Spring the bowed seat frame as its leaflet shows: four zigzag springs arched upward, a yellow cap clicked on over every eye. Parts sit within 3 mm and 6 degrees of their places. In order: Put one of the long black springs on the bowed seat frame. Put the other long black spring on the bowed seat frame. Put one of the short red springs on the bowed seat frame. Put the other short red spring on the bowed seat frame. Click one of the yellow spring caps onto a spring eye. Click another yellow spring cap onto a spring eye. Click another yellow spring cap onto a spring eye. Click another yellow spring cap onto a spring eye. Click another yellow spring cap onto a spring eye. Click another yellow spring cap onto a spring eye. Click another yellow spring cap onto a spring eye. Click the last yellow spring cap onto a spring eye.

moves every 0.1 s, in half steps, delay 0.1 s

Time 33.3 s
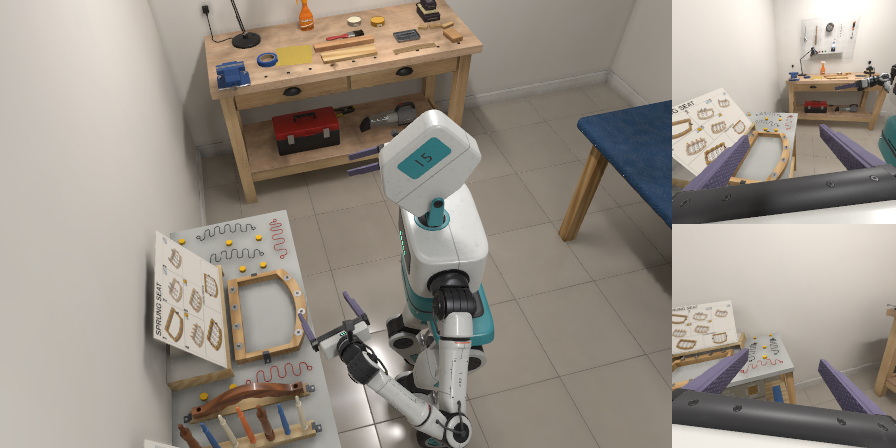C547 R495829627403525498504526597128e597851576 L472804450462530588591492542128e551832371

hold
B500500498
B500500491
B500500482
B500500472
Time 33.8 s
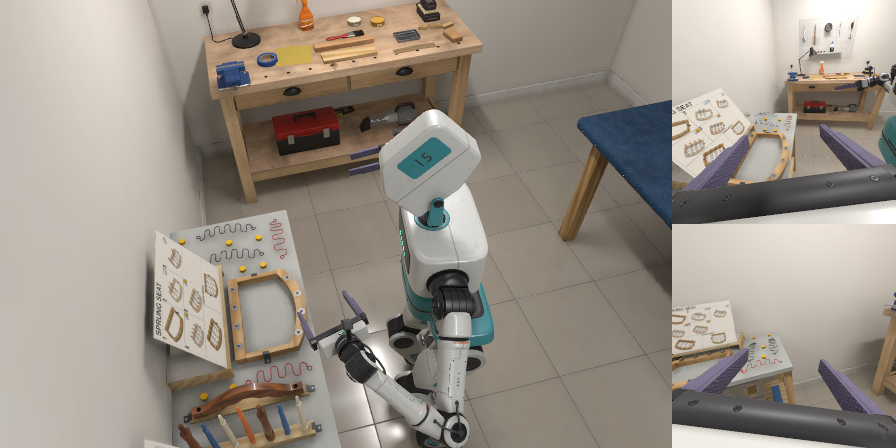C547 R498829629403525500506526596128e598851575 L471803452464530588591492540128e550832371

R501500502 B500500464
R503500501 L499500503 B500500456
B500500449
B500500442
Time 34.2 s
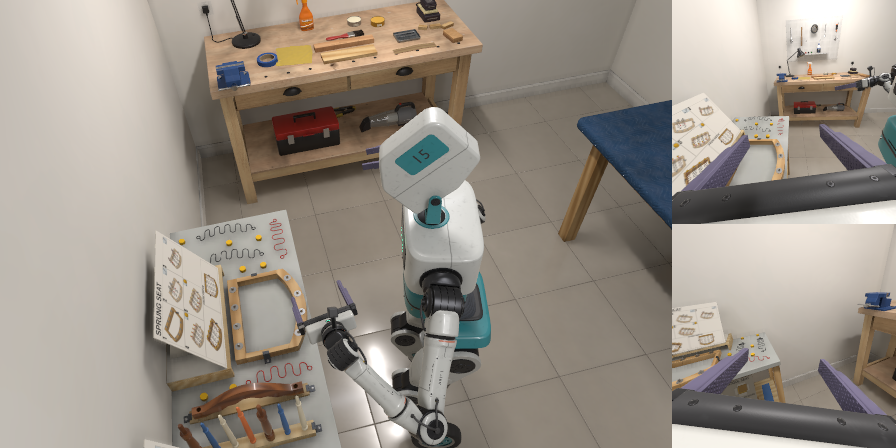C547 R514829636404525511518526595128e606851572 L466804464475530592595492529128e536832374

B500500436
R501500502 B500500431
B500500427
B500500423
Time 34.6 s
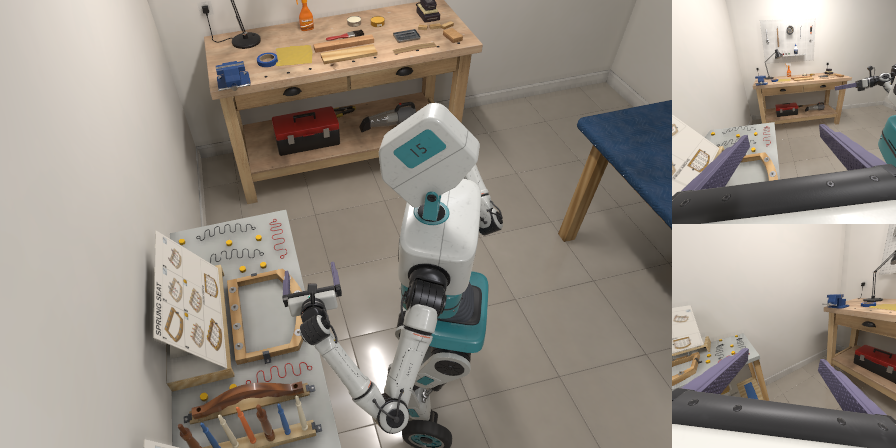C547 R539829644407525528534526591128e620851563 L462804482491530595599492512128e513832383

B500500420
B500500419
B500500420
L500500500 B500500421
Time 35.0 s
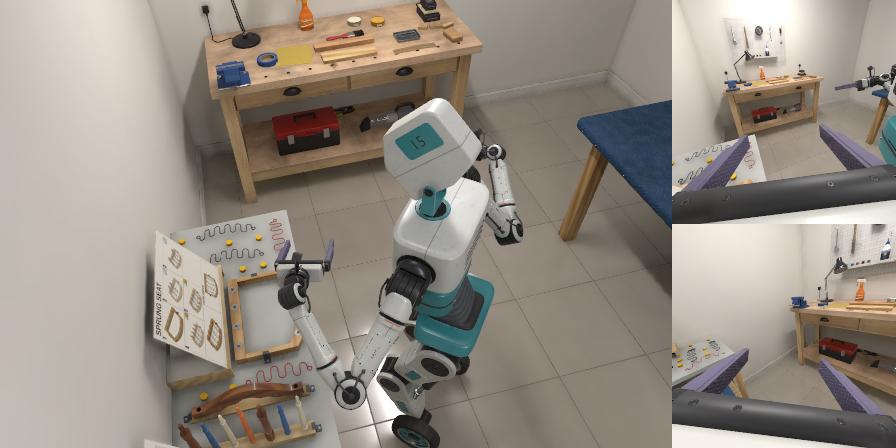C547 R581829647418525552557526578128e635851549 L463804512517530594598492485128e488832400

B500500422
B500500424
B500500428
B500500434
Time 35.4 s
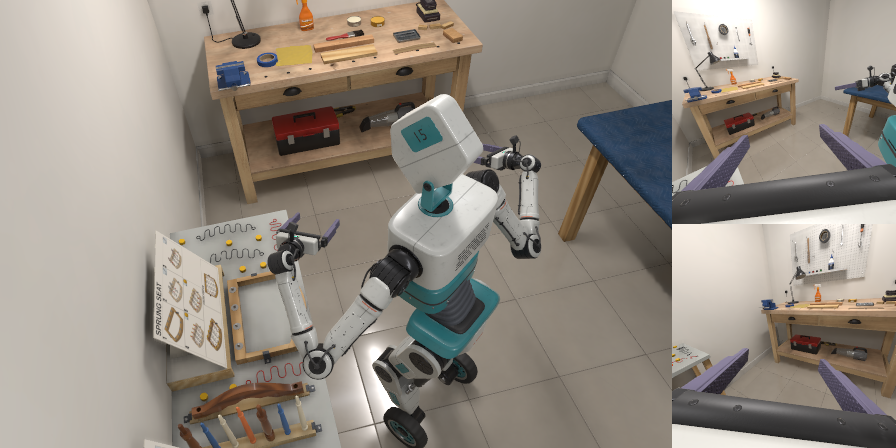C547 R616829640432525569574526563128e646851532 L469804537539530587592492462128e467832422

B500500440
B500500446
B500500452
R498500501 B500500460
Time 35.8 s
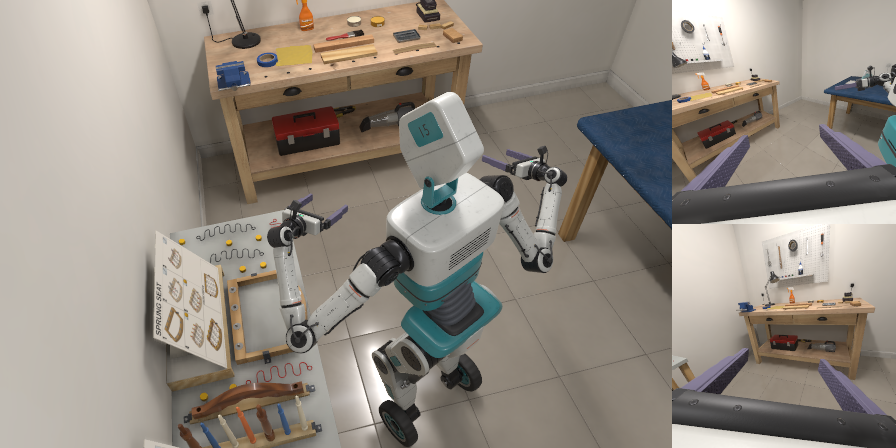C547 R638829631444525579583526550128e651851517 L477804552552530580585492448128e455832443

L499500498 B500500469
B500500478
R498500501 B500500486
L499500498 B501500494
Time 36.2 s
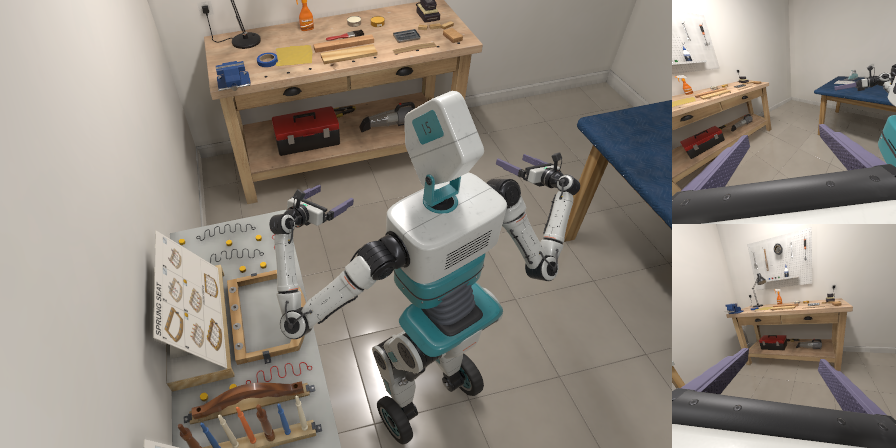C547 R652829623453525585588526541128e653851509 L483804562560530574579492439128e450832454

R498500501 B510500494
B526500488
B541499480
B549499476
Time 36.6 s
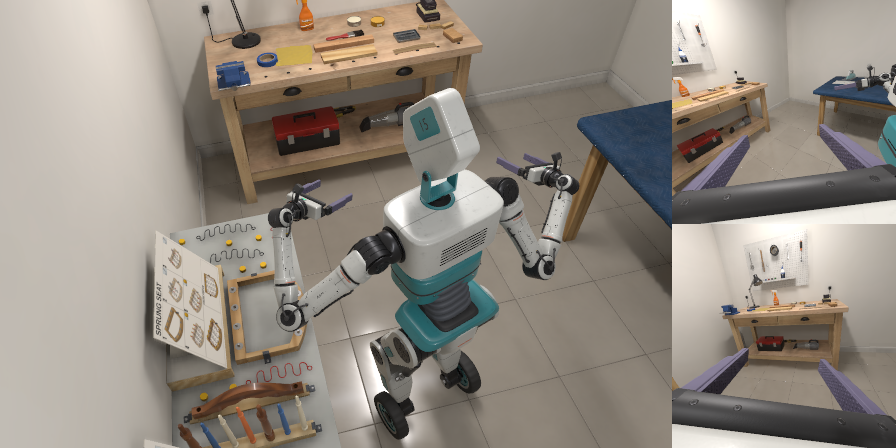C547 R652829626456524586589526538128e651851511 L482803570562530572577492437128e447832462

R501502502 B550499475
B545499478
L500500500 B533499484
B516500492
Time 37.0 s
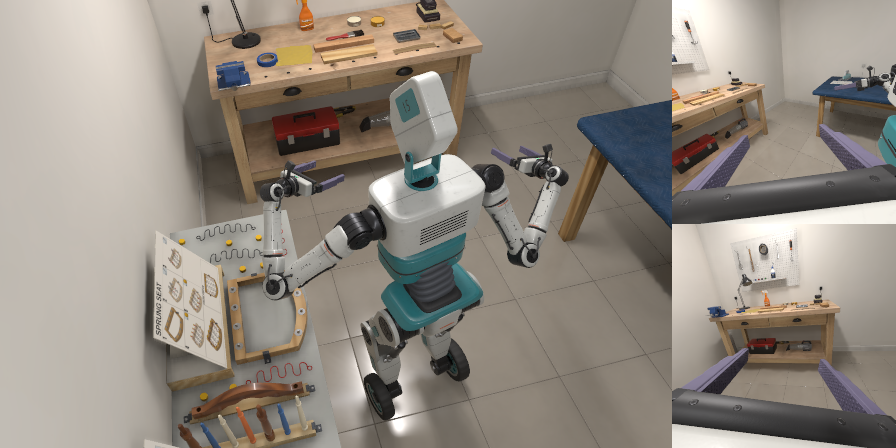C547 R651830639462525589591526532128e642851524 L477804595567530567572492431128e435832489

B503500500
B500500509
B503500517
B507500524
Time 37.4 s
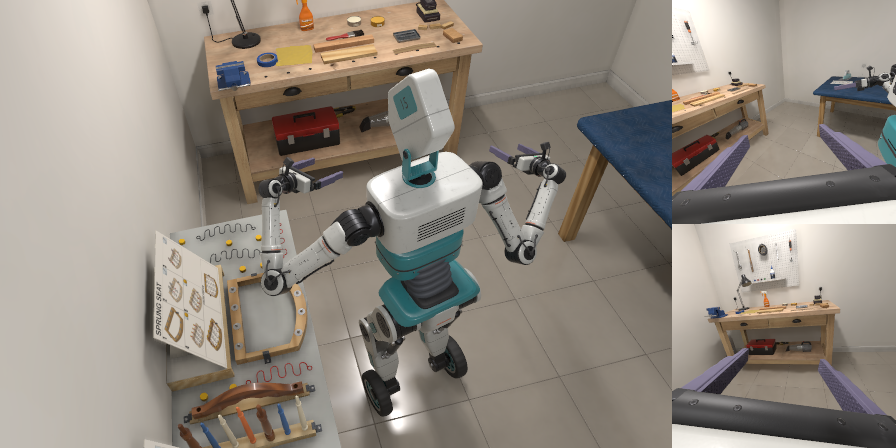C547 R649829642461525589591526533128e640851528 L476803596567530568573492432128e433832494

R496500502 B510500531
L499500498 B512500538
B514501545
R498500501 B516501552
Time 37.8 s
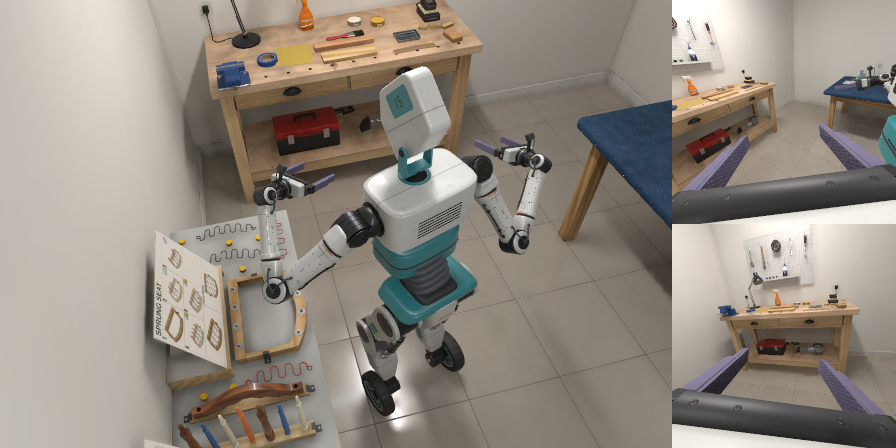C547 R634829655452525584587526542128e637851539 L467804592559530575580492440128e434832486

B517501558
L500500500 B518501563
B520501568
L499500498 B521501572
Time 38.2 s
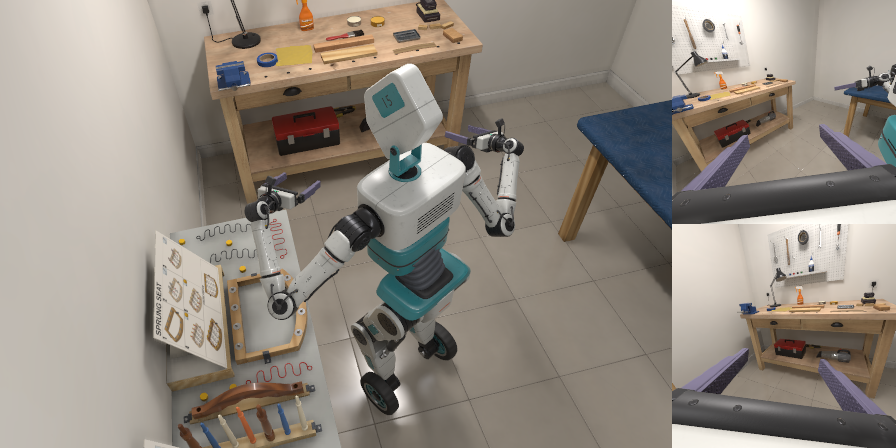C547 R604829674438525574578526557128e630851559 L452803581545530584589492456128e439832472

R498500501 B522502575
B523502578
B523502580
B524502581
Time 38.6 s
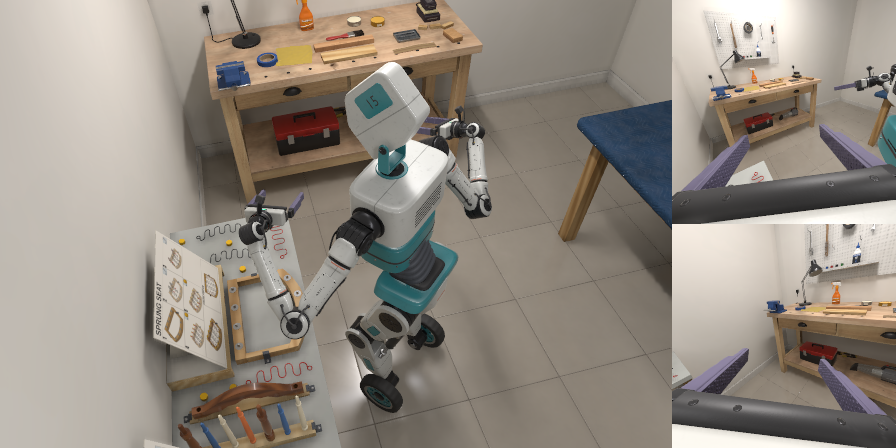C547 R568829688424525560565526572128e615851583 L438804566527530592596492475128e449832455

B524502582
B524502583
B523501582
B523501580
